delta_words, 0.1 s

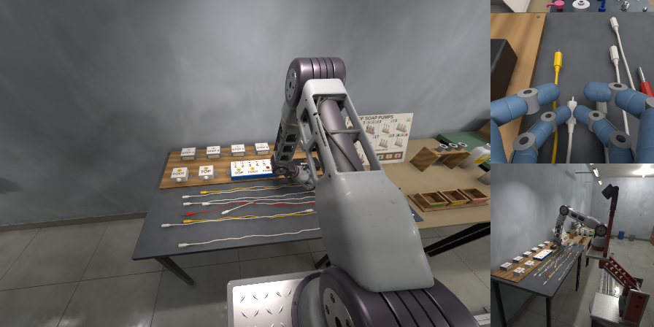R 345 656 530, 78 61 11, 14 0 -99, 22, tips 18 -19 131, 18 19 130, -18 8 147, -18 -9 147. Base. Head -6 45. Camera 692, 0 70 71, 100 0 0

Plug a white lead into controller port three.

R left 6 up 10 near 3 tipright 1 open 1t500500500i500501500m500500500r500504498 B500500500 E500500
